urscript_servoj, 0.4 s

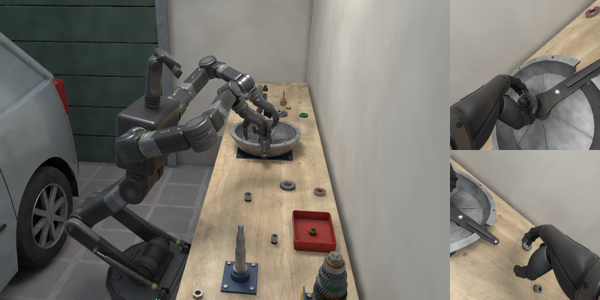R joints 121 17 -83 103 -104 89 -102, 481 35 178, 1 1 -100, 99 16 1, 56, tips 15 11 124, 24 82 126, 7 83 126, -10 40 66, -22 39 60. L joints -24 115 44 120 81 -66 58, 483 310 119, -1 2 -100, -100 -10 1, 49, tips 14 -16 124, 24 -79 125, 6 -80 125, -10 -43 56, -22 -42 51. Torso joints 184. Base. Camera 713 -1413 845, -22 87 -44, 97 24 -1
servoj([2.1070, 0.2945, -1.4515, 1.7999, -1.8147, 1.5607, -1.7856]) # right
rq_move(105) # right
set_thumb([0.015, 0.011, 0.124]) # right
set_index([0.024, 0.082, 0.126]) # right
set_middle([0.007, 0.083, 0.126]) # right
set_ring([-0.010, 0.040, 0.066]) # right
set_little([-0.022, 0.039, 0.060]) # right
servoj([-0.4174, 2.0150, 0.7757, 2.0938, 1.4163, -1.1462, 1.0197]) # left
rq_move(125) # left
set_thumb([0.014, -0.016, 0.124]) # left
set_index([0.024, -0.079, 0.125]) # left
set_middle([0.006, -0.080, 0.125]) # left
set_ring([-0.010, -0.043, 0.056]) # left
set_little([-0.022, -0.042, 0.051]) # left
set_torso([0.184])
set_base([0.000, 0.000, 0.0000])

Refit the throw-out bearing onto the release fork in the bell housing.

rq_move(106) # right
set_index([0.024, 0.083, 0.125]) # right
set_little([-0.021, 0.039, 0.060]) # right
servoj([-0.4559, 2.0041, 0.7423, 2.1225, 1.3448, -1.1044, 1.0663]) # left
rq_move(164) # left
set_thumb([0.018, -0.051, 0.114]) # left
set_index([0.022, -0.060, 0.121]) # left
set_middle([0.005, -0.061, 0.120]) # left
set_little([-0.021, -0.041, 0.052]) # left
